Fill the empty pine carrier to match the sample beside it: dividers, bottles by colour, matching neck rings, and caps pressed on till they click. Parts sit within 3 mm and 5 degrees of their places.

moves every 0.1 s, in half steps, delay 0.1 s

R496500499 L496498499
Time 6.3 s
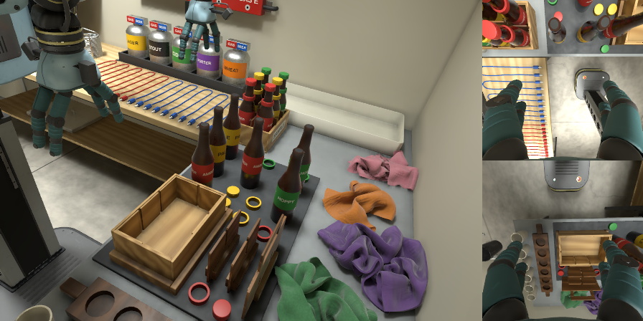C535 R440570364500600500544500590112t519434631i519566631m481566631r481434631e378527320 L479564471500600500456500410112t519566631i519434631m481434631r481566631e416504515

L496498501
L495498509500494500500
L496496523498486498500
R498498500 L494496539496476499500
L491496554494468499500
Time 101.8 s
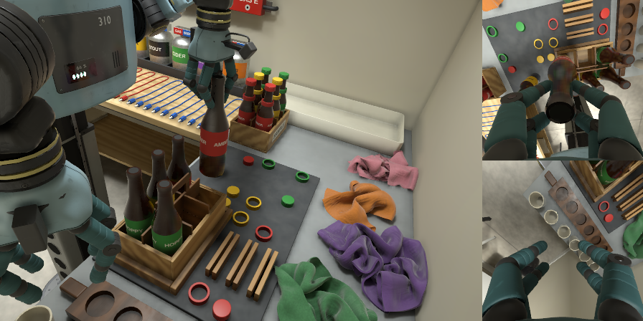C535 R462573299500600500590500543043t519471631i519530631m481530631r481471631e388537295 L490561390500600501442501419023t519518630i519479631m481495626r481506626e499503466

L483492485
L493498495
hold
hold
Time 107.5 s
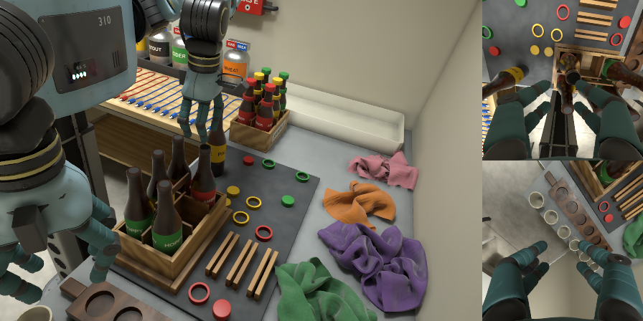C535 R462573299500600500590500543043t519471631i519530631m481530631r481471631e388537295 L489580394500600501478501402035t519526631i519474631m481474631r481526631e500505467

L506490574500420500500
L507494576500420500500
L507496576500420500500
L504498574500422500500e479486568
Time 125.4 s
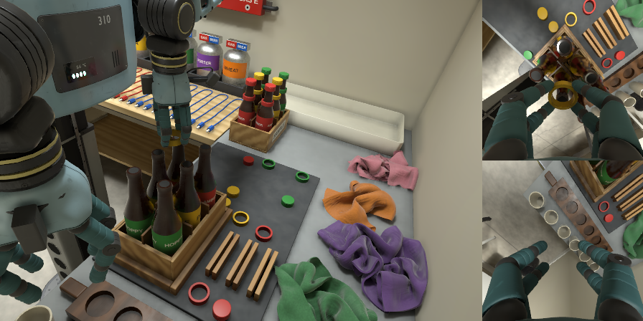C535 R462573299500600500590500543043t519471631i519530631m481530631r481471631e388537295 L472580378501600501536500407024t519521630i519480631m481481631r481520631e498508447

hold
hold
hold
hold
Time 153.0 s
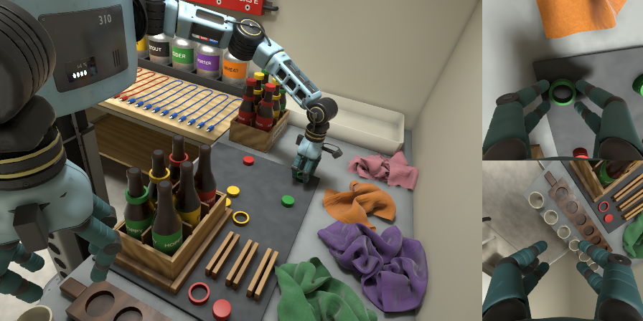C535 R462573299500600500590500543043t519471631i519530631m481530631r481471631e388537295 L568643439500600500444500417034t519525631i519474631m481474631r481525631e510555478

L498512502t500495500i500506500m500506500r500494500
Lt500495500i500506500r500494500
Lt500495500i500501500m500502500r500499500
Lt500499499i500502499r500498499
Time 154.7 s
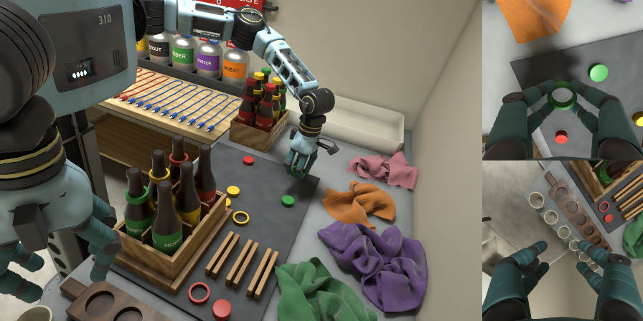C535 R462573299500600500590500543043t519471631i519530631m481530631r481471631e388537295 L556627422501600500436500423020t519518630i519482631m481480631r481519631e511546480

Re502500500 L414428399500518500500e505460459
L412426399500518500500
L411426401500518502500
L409426404500518502500
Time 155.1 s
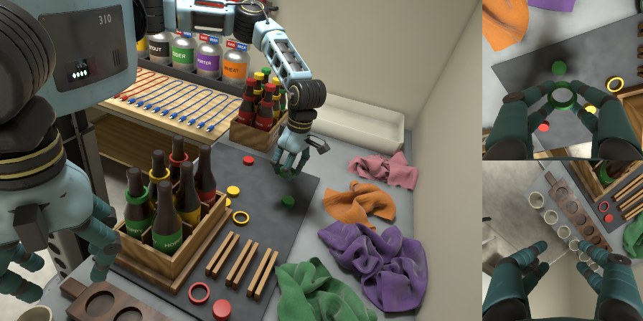C535 R462573299500600500590500543043t519471631i519530631m481530631r481471631e388537295 L543616407501600500429501429020t519518630i519481631m481480631r481519631e512540474

L407426406500518502500
L406426408500518500500
L402426411500518500500
L400428411498518502500
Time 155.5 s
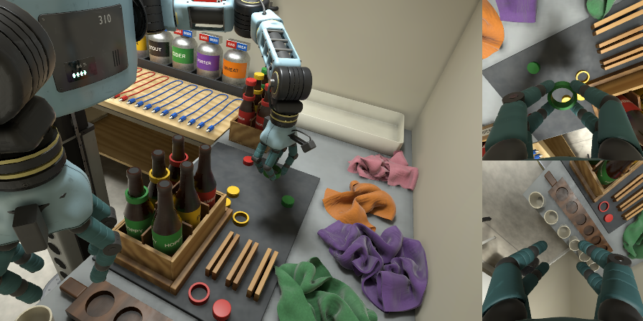C535 R462573299500600500590500543043t519471631i519530631m481530631r481471631e388537295 L529605392501600500423501437021t519518630i519481631m481480631r481519631e511535465

L398426414498516502500
L397426416498518502500e480464426
L395426420500518500500
L394426422500518500500
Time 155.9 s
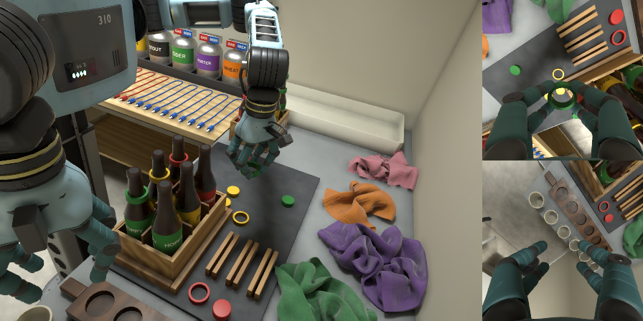C535 R462573299500600500590500543043t519471631i519530631m481530631r481471631e388537295 L514594378500600500417500444021t519518630i519481631m481480631r481519631e509529454

L394428424500518500500
L392428425500518500500
L391428427498518502500
L387430430498518502500
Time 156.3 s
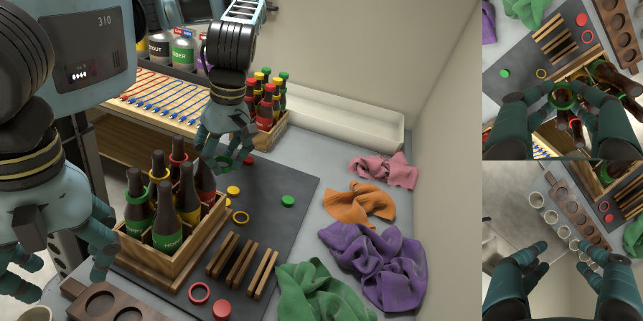C535 R462573299500600500590500543043t519471631i519530631m481530631r481471631e388537295 L497583366501600500412501452021t519518630i519481631m481480631r481519631e503524442

L387438432498516502500
L397466440500516500500
L413498450500514500500
L438528466498512500500
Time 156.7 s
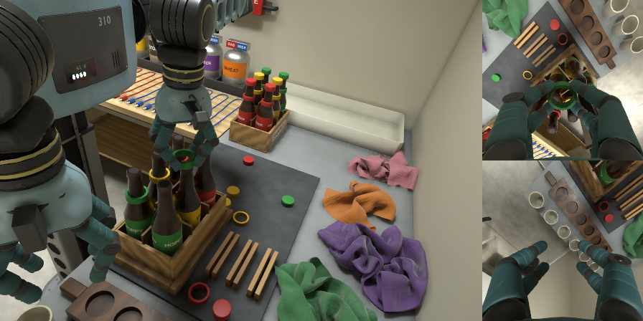C535 R462573299500600500590500543043t519471631i519530631m481530631r481471631e388537295 L481576356500600501408501460021t519518630i519481631m481480631r481519631e495522431

L464544482498508500500
L483538495
hold
hold
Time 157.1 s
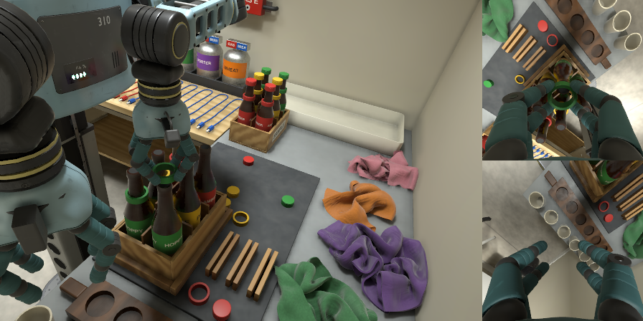C535 R462573299500600500590500543043t519471631i519530631m481530631r481471631e388537295 L477582353500600500407500463021t519518630i519481631m481480631r481519631e494524428

hold
hold
hold
hold
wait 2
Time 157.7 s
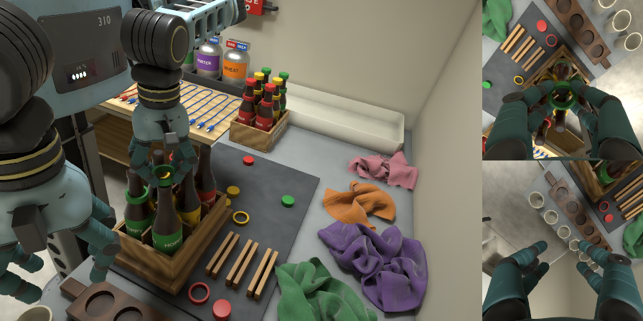C535 R462573299500600500590500543043t519471631i519530631m481530631r481471631e388537295 L477582353500600500407500463021t519518630i519481631m481480631r481519631e494524428

hold
L501498504
hold
Li500516494
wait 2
L497504505502500500500
L496510503504500499500
L496524503
L496538503
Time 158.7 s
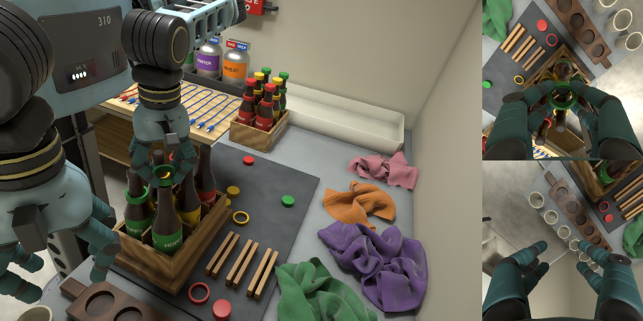C535 R462573299500600500590500543043t519471631i519530631m481530631r481471631e388537295 L477583353500600501407501463021t519518630i519481631m481480631r481519631e494525427

L496552503
L499562504
L499566504
L499566504500500500500
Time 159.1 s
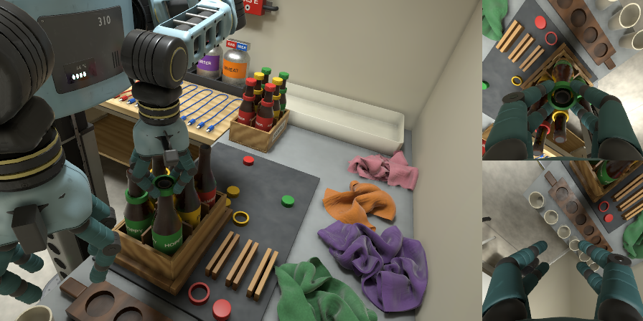C535 R462573299500600500590500543043t519471631i519530631m481530631r481471631e388537295 L477591353500600502407501463021t519518630i519481631m481481631r481519631e494529426

L498558502
L498550502
L498538502
L499528504t499494498i500512496m500512496r500487496
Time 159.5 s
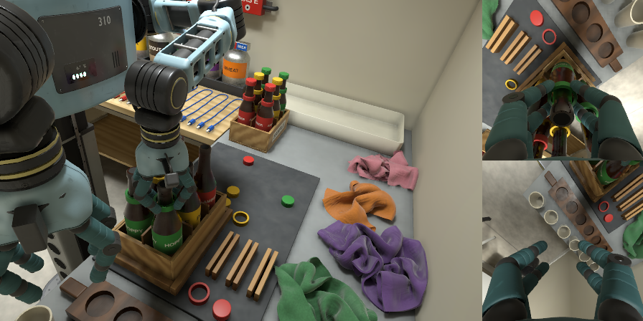C535 R462573299500600500590500543043t519471631i519530631m481530631r481471631e388537295 L477600353500600502407501463021t519518630i519481631m481481631r481519631e494533426

L499516504t500498500i500504499m500504499r500496499
Lt500501500i500499500m500499500r500501500
Lt500503500i500497500m500497500r500503500
Lt500505500i500495500m500495500r500505500
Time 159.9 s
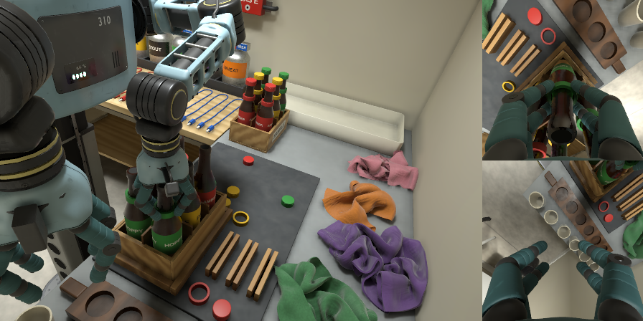C535 R462573299500600500590500543043t519471631i519530631m481530631r481471631e388537295 L477603353500600502407501463023t519519631i519480631m481479631r481521631e495534425

Lt499510500i500490500m500491500r500509500
Li500490499m500491500r500509499
Lt499505500i500495500m500495500r500505500
Lm500499500r500501500
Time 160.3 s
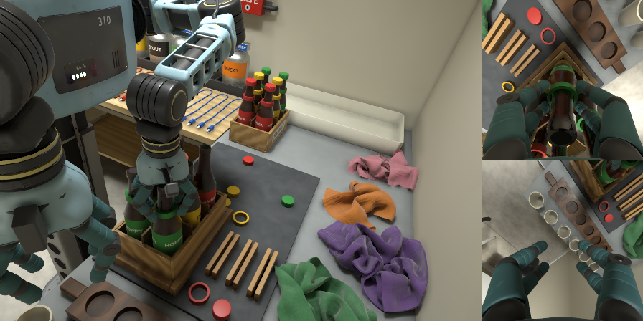C535 R462573299500600500590500543043t519471631i519530631m481530631r481471631e388537295 L477603353500600502407501463042t519529631i519471631m481471631r481529631e495534425

Li500501500
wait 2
L500476502
L501450504
L501412504e495456505
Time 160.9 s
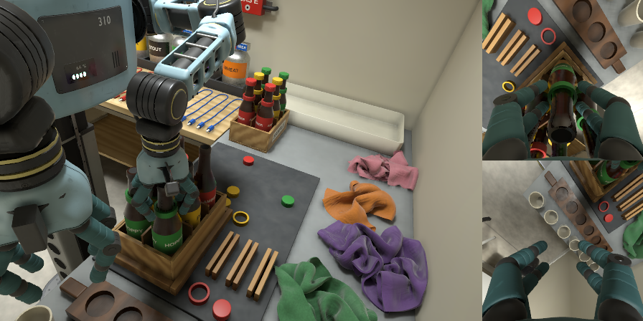C535 R462573299500600500590500543043t519471631i519530631m481530631r481471631e388537295 L477600353500600502407501463042t518529631i519471631m481471631r481529631e495533426

L505386505i500501500m500501500r500499500e493444509
L524388510t500497500i500506499m500506499r500493499
L543408515t500501500i500501500m500501500r500499500
L558448521t500500501r500501500
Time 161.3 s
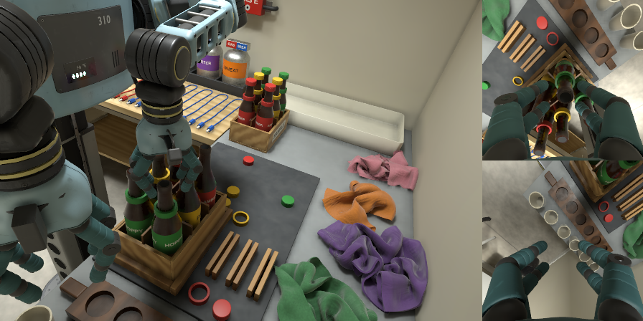C535 R462573299500600500590500543043t519471631i519530631m481530631r481471631e388537295 L479584354500600502407501463038t518528631i519474631m481474631r481526631e495525428

L569486525500498500500t500501500
L578518530500488500500
L589540538500476500500
L596554551500462498500
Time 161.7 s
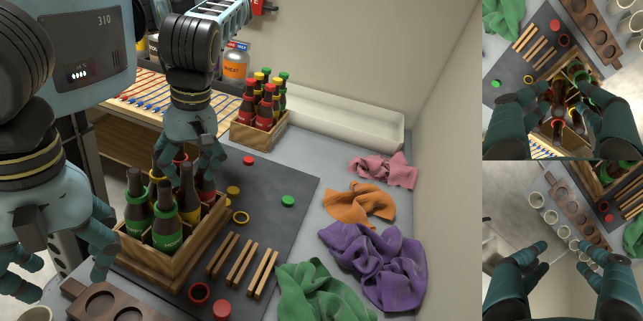C535 R462573299500600500590500543043t519471631i519530631m481530631r481471631e388537295 L491584358500600502409501459040t518529631i519472631m481472631r481528631e498526433

L598562563500454498500
L592566578500450498500
L585566587498448498500
L572564593498450498500
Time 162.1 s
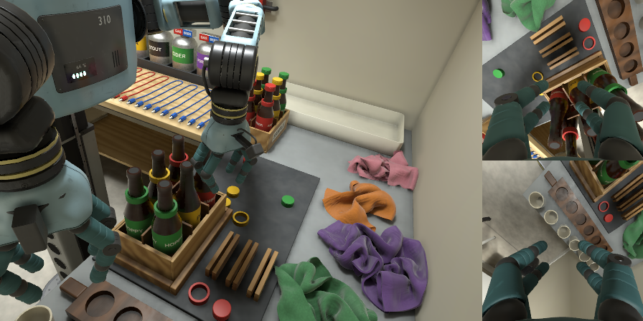C535 R462573299500600500590500543043t519471631i519530631m481530631r481471631e388537295 L506594368500600501422501437040t518529631i519472631m481472631r481528631e505529444

L560562595498452500500
L550566591500452500500
L543578586500450500500
L532596572500450500500e514532548
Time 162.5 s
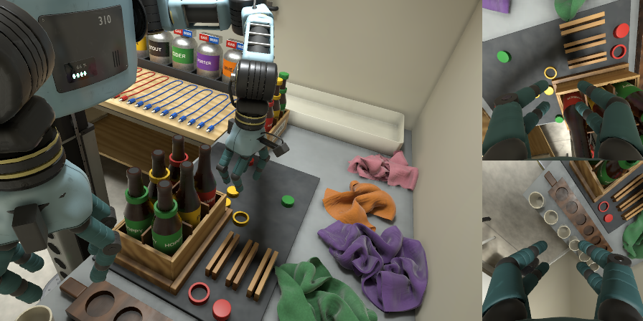C535 R462573299500600500590500543043t519471631i519530631m481530631r481471631e388537295 L515605381500600500441500419040t518529631i519472631m481472631r481528631e510533456

L523614555500450500500
L512630535500462500500
L505636519
L502620510
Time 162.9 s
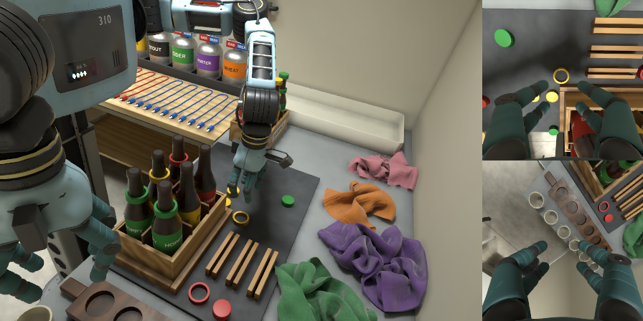C535 R462573299500600500590500543043t519471631i519530631m481530631r481471631e388537295 L518623388500600500460500408040t518529631i519472631m481472631r481528631e511540459

L499596504
L498560502
hold
hold
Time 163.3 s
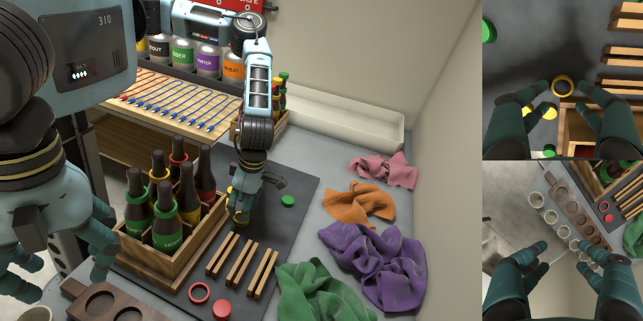C535 R462573299500600500590500543043t519471631i519530631m481530631r481471631e388537295 L518636388500600501461501408040t518529631i519472631m481472631r481528631e510547457

hold
L498500502
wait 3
L500508502
L501518504
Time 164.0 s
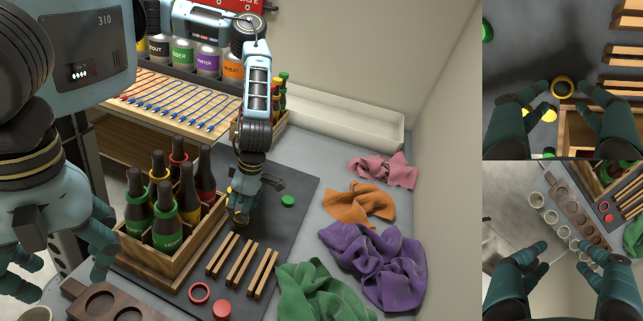C535 R462573299500600500590500543043t519471631i519530631m481530631r481471631e388537295 L518636388500600500461500408040t518529631i519472631m481472631r481528631e510547457

L501530504
L499538504t500496500i500505500m500505500r500495500
L498536502
L498532502t500496500r500495500
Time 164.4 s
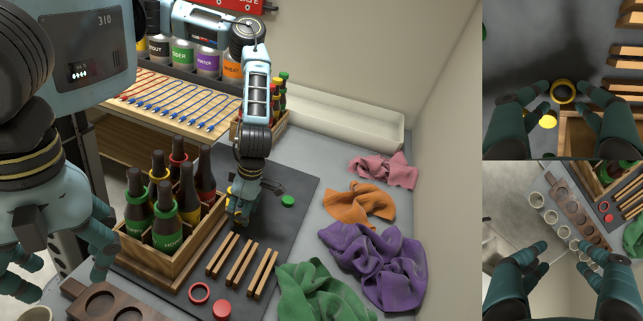C535 R462573299500600500590500543043t519471631i519530631m481530631r481471631e388537295 L518641388500600500461500408035t518526631i519475631m481475631r481525631e510550456

L498522502t500496500i500504500m500505500r500495500
L498514502t500496500i500504500m500505500r500495500
Lt500496500i500504500m500499500r500501500
Lt500496500i500499500m500498500r500501500
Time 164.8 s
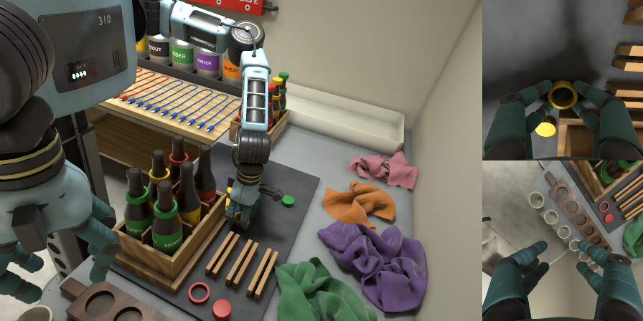C535 R462573299500600500590500543043t519471631i519530631m481530631r481471631e388537295 L518644388500600500461500408027t518522631i519478631m481478631r481522631e509552455

Lt500499500i500503499m500504499r500495499
Lt500496498i500509497m500511497r500489497
Lt500497499i500509498m500510498r500490498
Lt500496499i500509498m500510498r500490498
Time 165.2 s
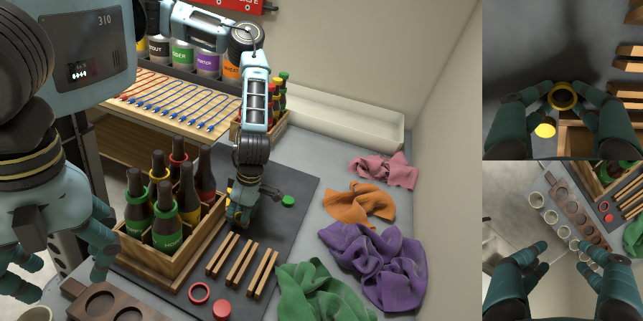C535 R462573299500600500590500543043t519471631i519530631m481530631r481471631e388537295 L518645388500600500461500408024t518520630i519480630m481479631r481522631e509552455

L500496502t500495498i500510497m500512496r500487496
L498480502500502500500t500494498
L498456502500506500500
L498422502500514500500i500510497r500486496
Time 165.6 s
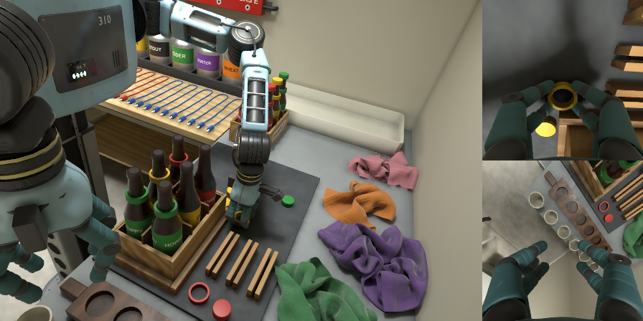C535 R462573299500600500590500543043t519471631i519530631m481530631r481471631e388537295 L518642388500600500460500408022t518520630i519481630m481480631r481522631e510551455

L498392502500524500500m500512496r500486495
Re502500500 L498372502500532500500t500493498i500512496m500514495r500484494e506430525
L498360502500538500500t500492498i500513496m500516495r500483494e504428524
L498356502500540502500i500514495r500483494e500428522
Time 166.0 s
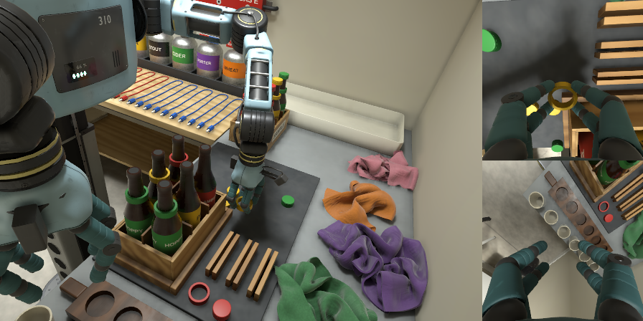C535 R462573299500600500590500543043t519471631i519530631m481530631r481471631e388537295 L518625388501600500448500415022t519519630i519481630m481480631r481521631e511541459

L496354501500540502500
L487356496500540502500
L476358490500540500500
L458364479502540500500
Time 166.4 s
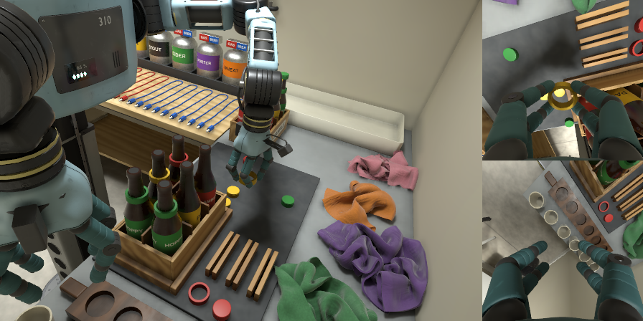C535 R462573299500600500590500543043t519471631i519530631m481530631r481471631e388537295 L517603387500600499431500428022t519519630i519481630m481480631r481521631e510531463

L440374469502540500500
L422394460502540502500
L411416452500538502500
L402438447500536502500
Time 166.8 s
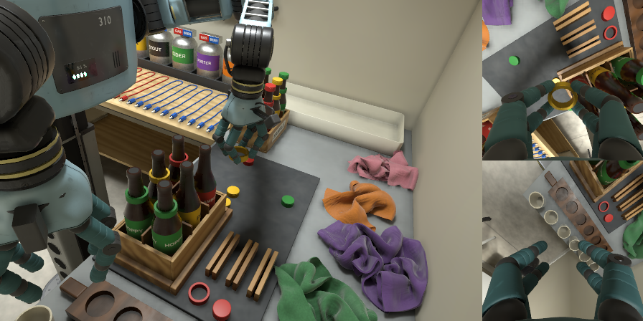C535 R462573299500600500590500543043t519471631i519530631m481530631r481471631e388537295 L507586382501600500417500443022t519519630i519481630m481480631r481521631e508524458

L400456446500534502500
L397470444500534500500e472478430
L400482446500532500500
L418498457500528500500
